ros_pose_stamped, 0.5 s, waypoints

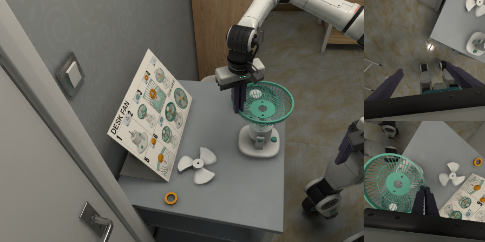R 457 -295 229, 0 0 -100, 100 -9 0, 5. L 361 94 326, 0 0 -100, 0 -100 0, 128. Base. Camera 754 259 926, -13 -63 -76, -94 33 -12
right_pose: {position: {x: 0.4571, y: -0.2946, z: 0.2286}, orientation: {x: 0.739, y: 0.673, z: 0.003, w: 0.000}}
right_gripper: {position: 0.0047}
left_pose: {position: {x: 0.3607, y: 0.0935, z: 0.3261}, orientation: {x: 1.000, y: 0.000, z: 0.000, w: 0.001}}
left_gripper: {position: 0.1280}
base: {forward: 0.0000, left: 0.0000, turn_left: 0.000}

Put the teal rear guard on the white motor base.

right_pose: {position: {x: 0.4578, y: -0.2920, z: 0.2092}, orientation: {x: 0.751, y: 0.660, z: -0.005, w: -0.004}}
right_gripper: {position: 0.0002}
left_pose: {position: {x: 0.3607, y: 0.0937, z: 0.3262}, orientation: {x: 1.000, y: 0.000, z: 0.000, w: 0.001}}
base: {forward: -0.0003, left: 0.0000, turn_left: 0.000}
